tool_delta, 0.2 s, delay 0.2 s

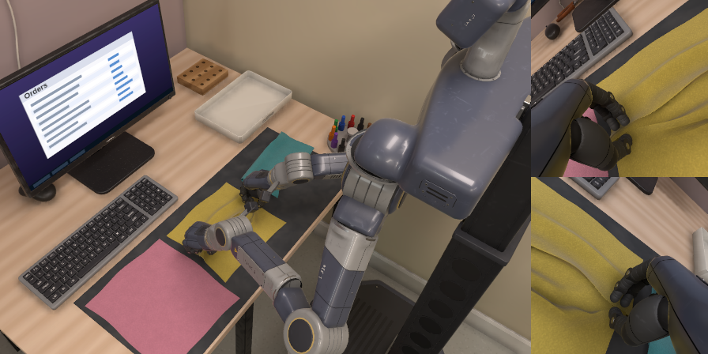R 14 1107 884, -3 100 -4, -81 0 59, 7, tips 16 42 120, 23 62 123, 6 64 122, -10 42 59, -21 40 53. L -111 1104 727, 2 100 5, 80 1 -60, 11, tips 16 -37 122, 23 -61 124, 6 -63 123, -10 -42 59, -22 -41 53. Base. Camera 1843, 3 74 67, 100 -4 0

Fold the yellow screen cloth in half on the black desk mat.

R500503500500500500493t500506499i500495500m500495500r499502496l500501498 L500494500500500500489t500489497i499508499m500508498r500499498l500499499
